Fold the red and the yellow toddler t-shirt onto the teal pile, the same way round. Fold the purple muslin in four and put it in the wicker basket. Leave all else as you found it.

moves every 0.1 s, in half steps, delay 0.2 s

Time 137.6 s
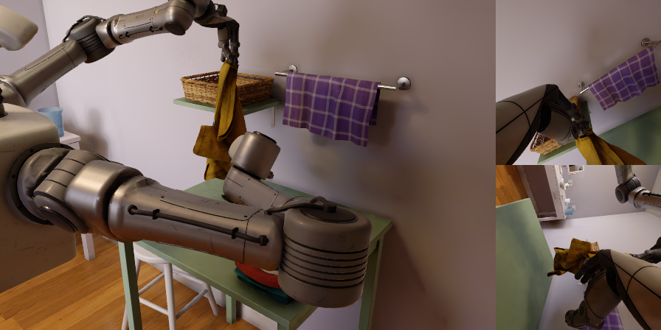C521 R504596489544562565434474570059t513513634i525588635m507589635r489589632e519569355 L486537546513597522450525417000t518453634i527446636m507441636r489449632e389525549

R469480509510504485500e512428535 L507496505500482498500t503473487e519482476
R477484509507502489500e509436529 L504496504500488498500t503473487
R485490506503500494500e505452524 L500498502500492500500t503473487e510488485
R492496501502500498500e501476510 Lt503473487
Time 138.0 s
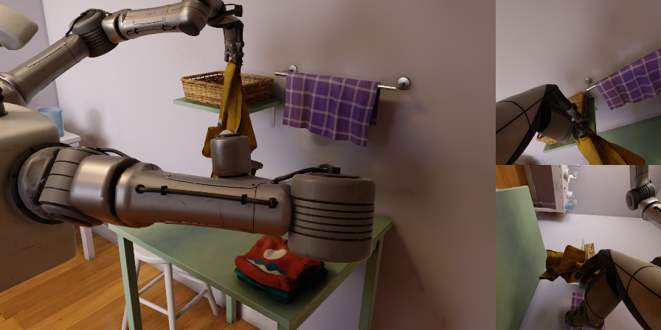C521 R497591492555550567434477571059t513513634i525588635m507589635r489589632e521560362 L490537548509597524464526410000t518453634i527446636m507441636r489449632e394520543

Lt503473487
Lt503473487
Lt503473487
Lt503473487
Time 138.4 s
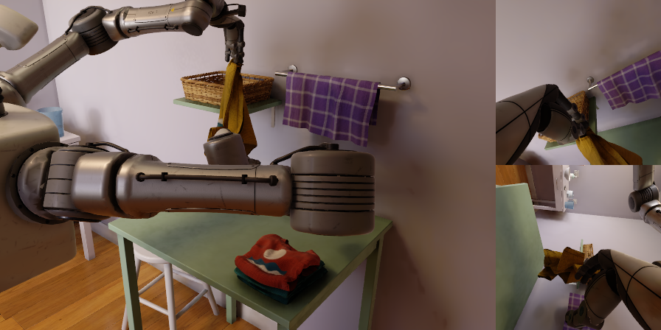C521 R496590493557547568434477571059t513513634i525588635m507589635r489589632e522554364 L490537548508597524467526409000t518453634i527446636m507441636r489449632e395518542

Lt503473487
R496500500 Lt503473487
Lt503473487
Lt503473487
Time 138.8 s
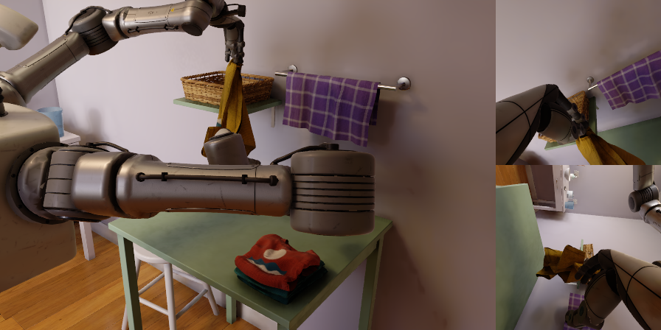C521 R496590493556547568433477571059t513513634i525588635m507589635r489589632e522554364 L490537549509597524467526409000t518453634i527446636m507441636r489449632e395518542

R496498500 L498498500t503473487
Lt503473487
Lt503473487
Lt503473487
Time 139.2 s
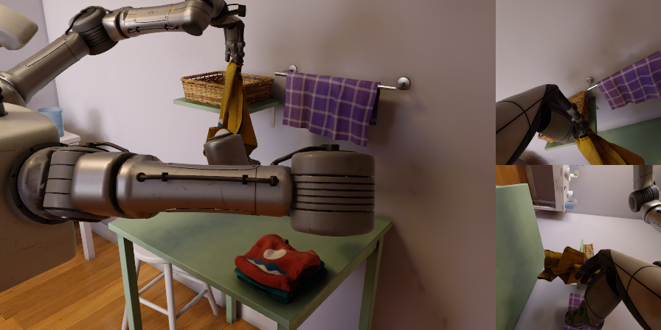C521 R496590493556547568433477571059t513513634i525588635m507589635r489589632e522554365 L490537549508597524467526409000t518453634i527446636m507441636r489449632e395518542

Lt503473487
Lt503473487
Lt503473487
Lt503473487
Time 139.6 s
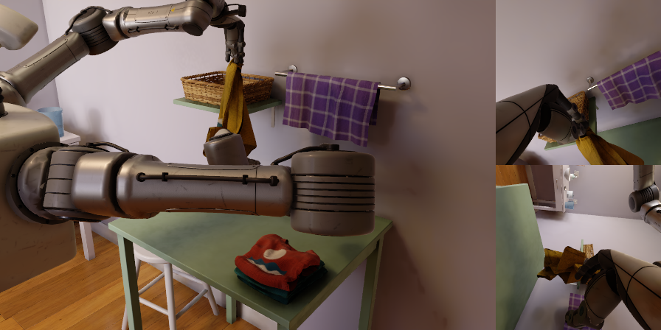C521 R496590493556547568433477571059t513513634i525588635m507589635r489589632e522554365 L490537549509597524467526409000t518453634i527446636m507441636r489449632e395518542

Lt503473487
Lt503473487
Lt503473487
Lt503473487
Lt503473487
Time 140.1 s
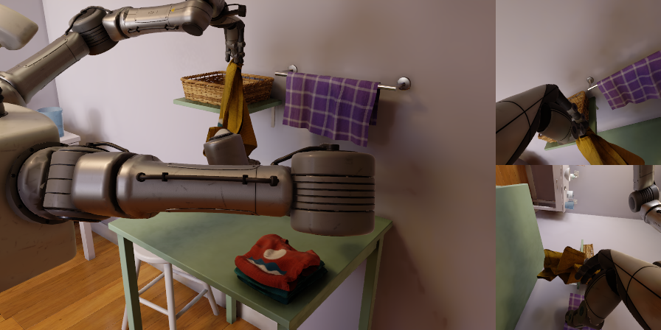C521 R496590493556547568433477571059t513513634i525588635m507589635r489589632e522554365 L490537549509597524467526409000t518453634i527446636m507441636r489449632e395518542

R498498500500500504500t501504500i500497500m500497500r500497500 Lt503473487
R500498502503502510500t501506500i500495500m500495500r500495500 Lt503473487
R502500504506502517500m500495500r500495500 Lt503473487
R503500506509504527500t501504500i500495500m500495500r500495500 Lt503473487
R505502506510504535500t500499500i500499500m500499500r500496500 Lt503473487
R505502506512504537500t500506500i500496500m500498500 Lt503473487
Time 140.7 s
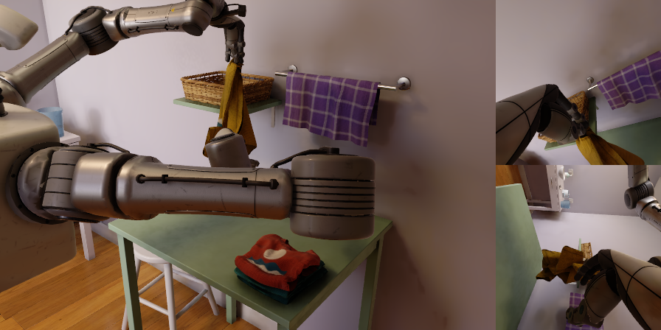C521 R496590494553550568436471571050t513518634i525584635m507584635r489585632e522555364 L490537549509597524467526409000t518453634i527446636m507441636r489449632e395518542

R505502506512504535500t500499500i500499500 Lt503473487
R505500506512506535500t499500500m500499500 Lt503473487
R505500506512506535500t500508499i500495499m500496499 Lt503473487
R505500506512504537500t500501500i500499500m500499500 Lt503473487
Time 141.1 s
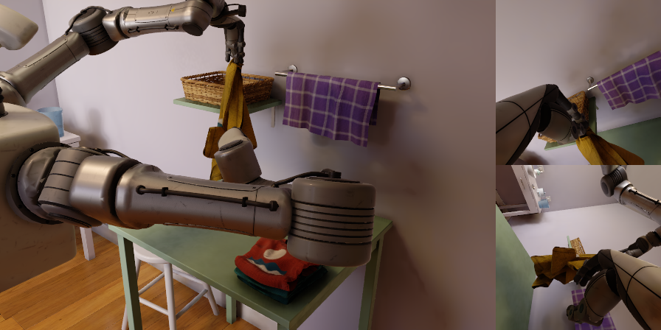C521 R497592495542557571449450570043t514522634i524581635m507581635r489581632e521563362 L490537549509597524467526409000t518453634i527446636m507441636r489449632e395518542

R507500505510504537500t500502500i500499500m500499500 Lt503473487
R507500505510506535500t499497501i500502501e496552496 Lt503473487
R504500504512506535500 Lt503473487
R502500504512504535500t500499500 Lt503473487
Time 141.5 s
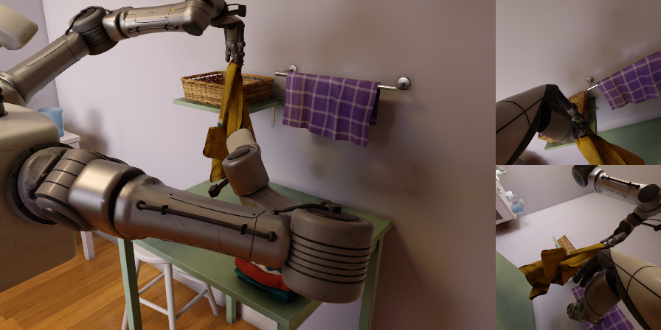C521 R499592496528561575468433567040t514523634i525579635m507579635r489581632e521573360 L490537549509597524467526409000t518453634i527446636m507441636r489449632e395518542

R504502504512504535500 Lt503473487
R504500504512506535500e488562501 Lt503473487
R502500504512508535500 Lt503473487
R501500506512512533500 Lt503473487
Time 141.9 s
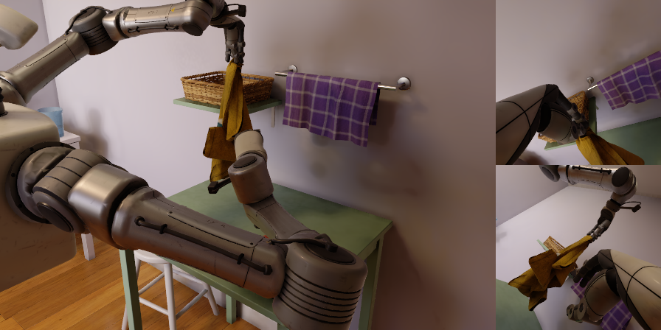C521 R500592497514560579490422561042t514522634i525580636m507579635r489581632e518586359 L490537549509597524467526409000t518453634i527446636m507441636r489449632e395518542

R499498506511514531500 Lt503473487
R495498507509518531500 Lt503473487
R493496509509520531500 Lt503473487
R493496511509520531500 Lt503473487
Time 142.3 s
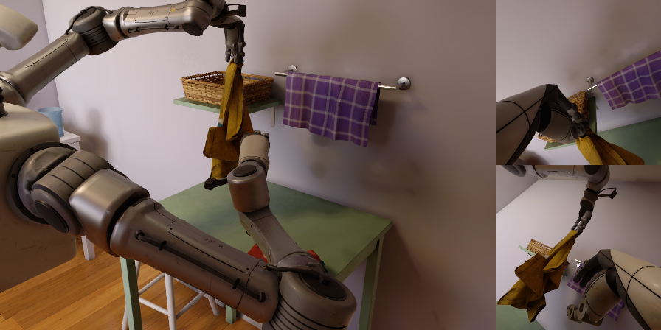C521 R500593498507556582512418555042t514522634i525580636m507579635r489581632e516597360 L490537549509597524467526409000t518453634i527446636m507441636r489449632e395518542

R491496511509520531500 Lt503473487
R489496511511520531500e492548541 Lt503473487
R485496512511520529500e491550547 Lt503473487
R485496514509518529500e486554554 Lt503473487
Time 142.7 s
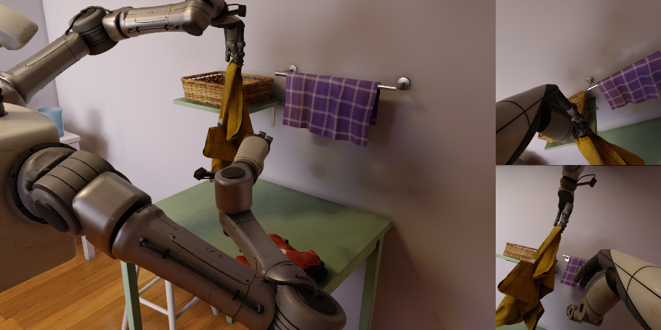C521 R500592501505551586542421545042t514522634i525580636m507579635r489581632e514607366 L490537549508597524467526409000t518453634i527446636m507441636r489449632e395518542

R485494514509518531500e482556560 Lt503473487
R486494516509520531500e481556566 Lt503473487
R484494516509520531500e478554571 Lt503473487
R484494516509520531500e474552573 Lt503473487
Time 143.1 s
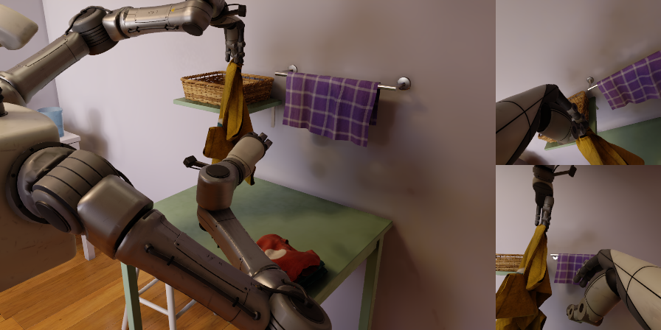C521 R497591504506545589564430531042t514522634i525580636m507579635r489581632e512618377 L490537549508597524467526409000t518453634i527446636m507441636r489449632e395518542

R485496514509518531500 Lt503473487
R487496513511516531500 Lt503473487
R487494513513514531500 Lt503473487
R487494513514512533500e466536560 Lt503473487
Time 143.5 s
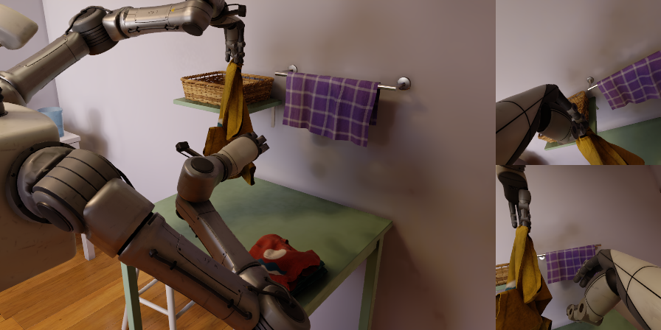C521 R495590507508541591583446516042t514522634i525580636m507579635r489581632e506629391 L490537549508597524467526409000t518453634i527446636m507441636r489449632e395518542

R487496513514512533500e466530560 Lt503473487
R488496515512512533500e460530561 Lt503473487
R486494516514512533500e455528563 Lt503473487
R484494516514512533500e454524561 Lt503473487
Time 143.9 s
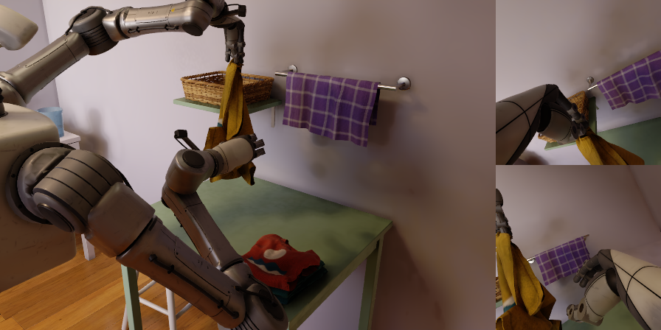C521 R493590510508533594594467504042t514522634i525580636m507579635r489581632e498638404 L490537549508597524467526409000t518453634i527446636m507441636r489449632e395518541

R486496516514512533500e454522561 Lt503473487
R486494516514512533500e452518562 Lt503473487
R484494516514514533500e449514564 Lt503473487
R482494518512514533500e448510562 Lt503473487
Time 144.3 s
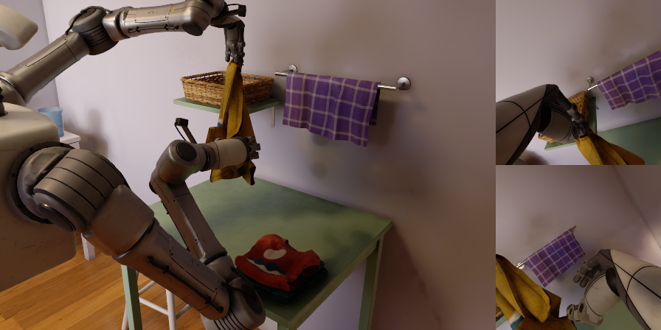C521 R490588514509526596599492493042t514522634i525580636m507579635r489581632e488643417 L490537549508597524467526409000t518453634i527446636m507441636r489449632e395518541

R482494518512512533500e448508560 Lt503473487
R484494518514512533500e448506556 Lt503473487
R484494518513512531500e449504552 Lt503473487
R486494516511510527500e455500545 Lt503473487
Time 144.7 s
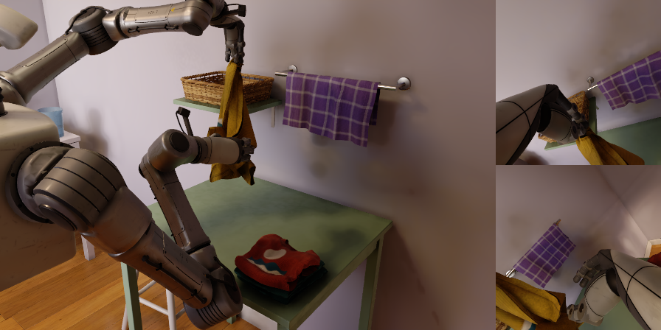C521 R488587517512519597597518484042t514522634i525580636m507579635r489581632e477646430 L490537549509597524467526409000t518453634i527446636m507441636r489449632e395518542

R487494511509508523500e464498536 Lt503473487
R491496507508506517500 Lt503473487
R494498505505504510500 Lt503473487
R496498500 Lt503473487
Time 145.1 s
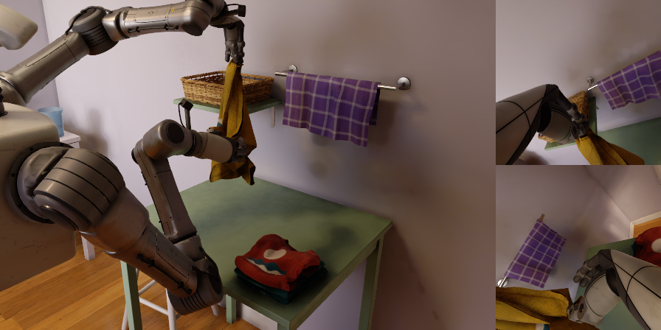C521 R485586521516513598590539480042t514522634i525580636m507579635r489581632e468646440 L490537549509597524467526409000t518453634i527446636m507441636r489449632e395518542

Lt503473487
R498496498500500500500 Lt503473487
Lt503473487
Lt503473487
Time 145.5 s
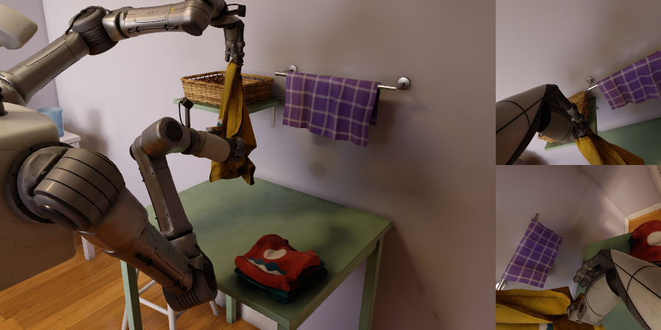C521 R484586522517512598588543479042t514522634i525580636m507579635r489581632e465646442 L490537549509597524467526409000t518453634i527446636m507441636r489449632e395518542

Lt503473487
Lt503473487
R500498498 Lt503473487
Lt503473487
R500498496 Lt503473487
Lt503473487
R498498498 Lt503473487
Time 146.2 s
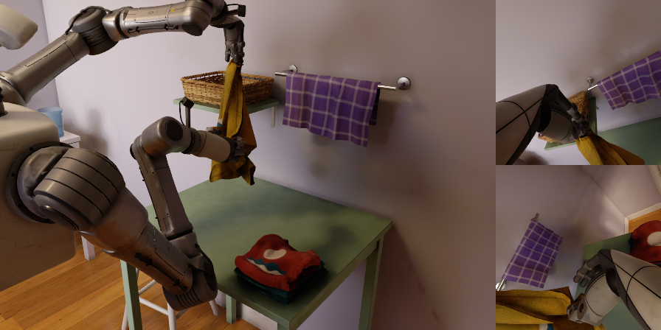C521 R485586522517512598588543479042t514522634i525580636m507579635r489581632e465646442 L490537549509597524467526409000t518453634i527446636m507441636r489449632e395518542

R498498500 Lt503473487
R499500510 Lt503473487
R502500522 Lt503473487
R504502536 Lt503473487
R507504546e506490515 Lt503473487
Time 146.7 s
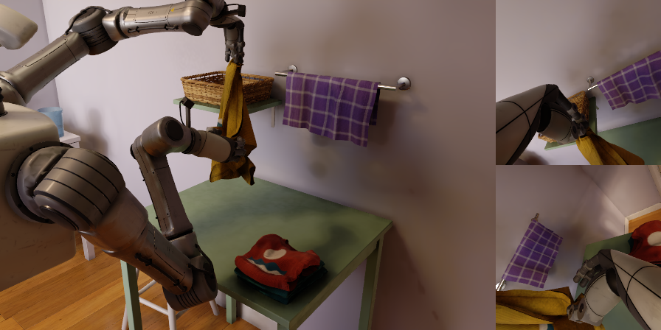C521 R485586522517512598588543479042t514522634i525580636m507579635r489581632e465646442 L490537549509597524467526409000t518453634i527446636m507441636r489449632e395518542

R507504546e508488515 Lt503473487
R506502540e506490513 Lt503473487
R503500530e501492512 Lt503473487
R502502520e501494508 Lt503473487
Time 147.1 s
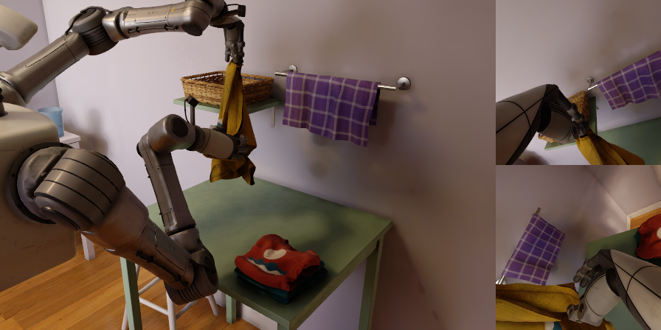C521 R486587530517512598588543479042t514522634i525580636m507579635r489581632e466644445 L490537549509597524467526409000t518453634i527446636m507441636r489449632e395518541

R499500510e502496504 Lt503473487
Lt503473487
Lt503473487
Lt503473487
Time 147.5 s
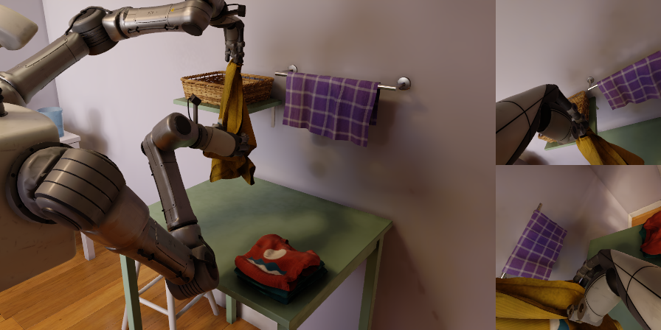C521 R487588537517512598588543479042t514522634i525580636m507579635r489581632e466643447 L490537549509597524467526409000t518453634i527446636m507441636r489449632e395518541

Rt500501500i500497500m500499500r500498500 Lt503473487
Rt501504500i500494499m500495500r500495500 Lt503473487
Rt501505500i500494499r500494500 Lt503473487
Ri500495500m500495500r500494500 Lt503473487
Rt501504500i500497500m500495500r500494500 Lt503473487
Ri500496500m500495500r500494500 Lt503473487
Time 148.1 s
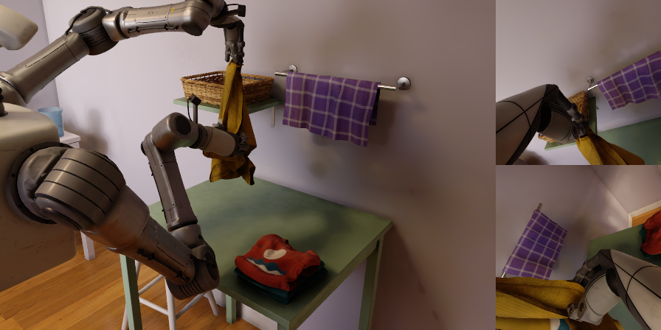C521 R487588537517512598588543479036t514524634i525576635m507576635r489577632e466643447 L490537549509597524467526409000t518453634i527446636m507441636r489449632e395518541

Rt501503500i500495500m500495500r500494500 Lt503473487
Rt501504500m500495500r500494500 Lt503473487
Ri500496500m500495500r500494500 Lt503473487
Rt501504500i500495500m500495500r500494500 Lt503473487
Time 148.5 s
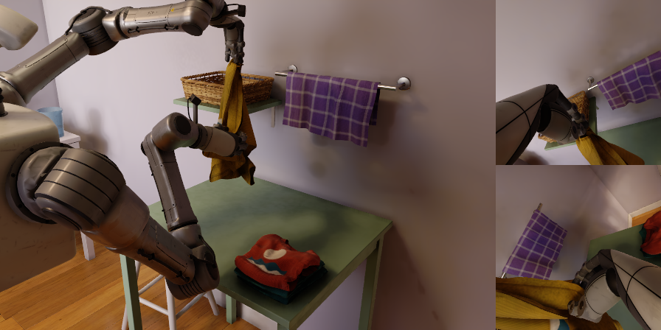C521 R487588537517512598588543479025t515529634i525570635m507569635r489569632e466643447 L490537549509597524467526409000t518453634i527446636m507441636r489449632e395518541

Rt501504500m500495500r500494500 Lt503473487
Rt501504500i500495500m500495500r500494500 Lt503473487
Rt501504500i500495500m500495500r500494500 Lt503473487
Rt501504500i500495500m500495500r500494499 Lt503473487
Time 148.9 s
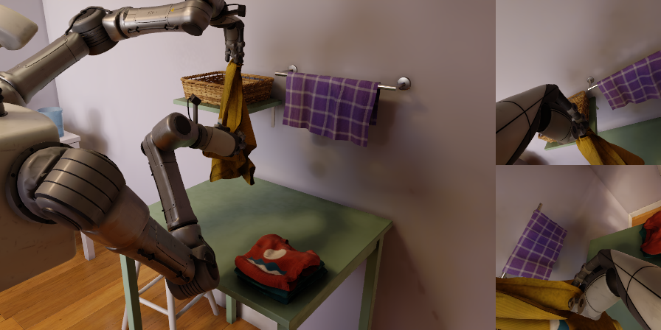C521 R487588537517512598588543479014t516534634i525564635m507563635r489561632e466643447 L490537549509597524467526409000t518453634i527446636m507441636r489449632e395518541

Rt501504500i500495500m500495500r500494499 Lt503473487
Rt501504500i500495500m500495500 Lt503473487
Rt501504501i500495500m500495500 Lt503473487
Rt501505500i500494499m500495500 Lt503473487
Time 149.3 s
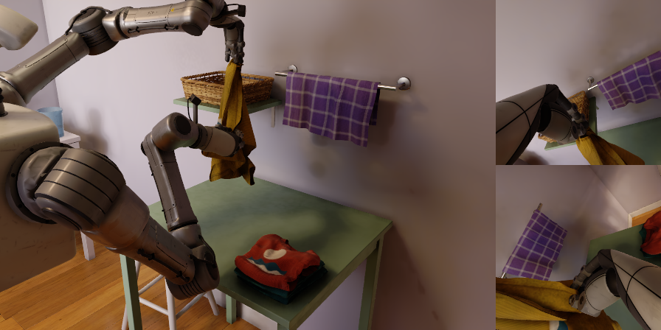C521 R487588537517512598588543479003t517539634i525558636m507557635r489553631e466643447 L490537549509597524467526409000t518453634i527446636m507441636r489449632e395518541

Rt501507499 Lt503473487
Rt501509498i499495498m499496498 Lt503473487
Rt502520493i497489496m499492496 Lt503473487
Rt504531487i495484493m499489494 Lt503473487
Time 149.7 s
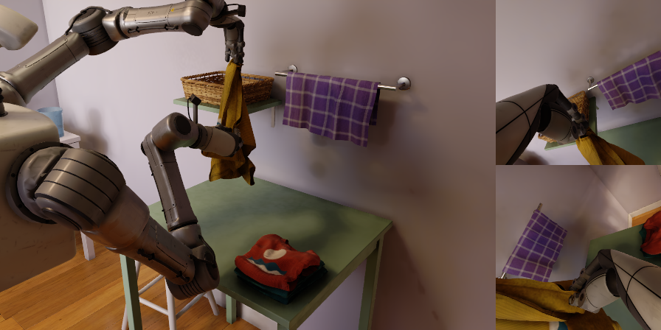C521 R487588537517512598588543479000t516539636i526555636m507554637r489551631e466643447 L490537549509597524467526409000t518453634i527446636m507441636r489449632e395518541

Rt504534485i495481492m499488493 Lt503473487
Rt504535485m498487493 Lt503473487
Rt505535485 Lt503473487
Rt505535484i496482492 Lt503473487
Rt505535485 Lt503473487
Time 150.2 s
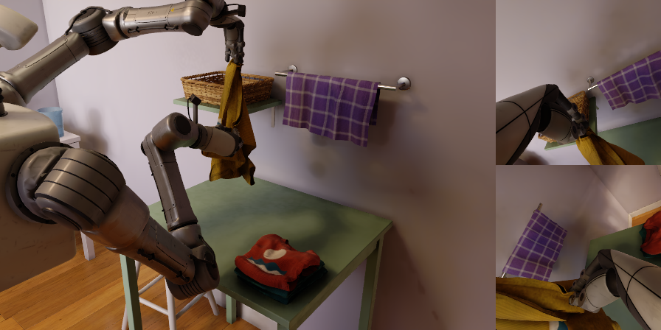C521 R487588537517512598588543479000t516539636i524553635m506555637r489551631e466643447 L490537549509597524467526409000t518453634i527446636m507441636r489449632e395518541

Rt505535484 Lt503473487
Rt504535484 Lt503473487
Rt504535484i495483492 Lt503473487
Rt504535484 Lt503473487
Rt504535485 Lt503473487
Rt504534485 Lt503473487
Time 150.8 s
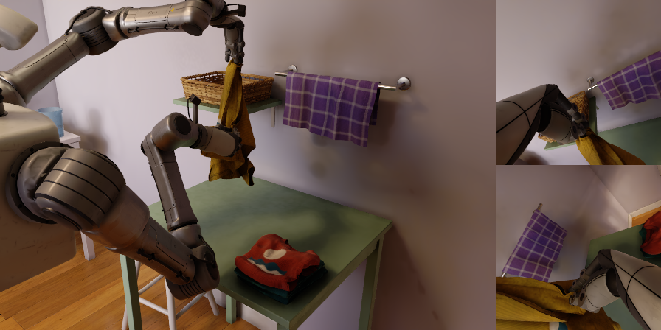C521 R487588537517512598588543479000t517539635i525553635m502553636r489550630e466643447 L490537549509597524467526409000t518453634i527446636m507441636r489449632e395518541

Rt504532486 Lt503473487
Rt504532486 Lt503473487
Rt504532486 Lt503473487
Rt504531486 Lt503473487
Rt504531485 Lt503473487
Rt504531485 Lt503473487
Rt504531486 Lt503473487
Rt504531486 Lt503473487
Rt504531486 L496498498t503473487
R500496496498498498500t504531486 L492498499500502500500t503473487
R499492494493496495500t504531486 L488498501502506500500t503473487
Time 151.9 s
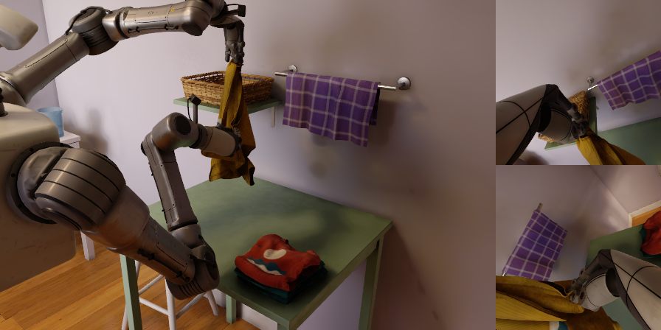C521 R487588537517512598588543479000t517543635i527554636m502552636r489549630e466643447 L490537549509597524467526409000t518453634i527446636m507441636r489449632e395518541

R499488490491492489500t504531486 L484498502502510500500t503473487
R499486488488490485500t504531486 L478498502500512500500t503473487
R501486488486490483500t504531486 L476498503500514502500t503473487
R501486488486490483500t504531486 L474498503500514502500t503473487
